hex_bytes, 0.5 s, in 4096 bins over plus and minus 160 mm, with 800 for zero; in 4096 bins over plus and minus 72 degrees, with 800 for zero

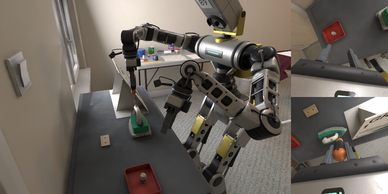R -78 332 872, 1 100 0, -11 0 99, 33. L 56 381 548, -37 91 -18, 36 32 88, 54. Base. Camera 574, -2 43 90, 100 4 0

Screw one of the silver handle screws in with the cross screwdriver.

7ED82A8027FA7FBE9CFF2800800800800800800829800800800
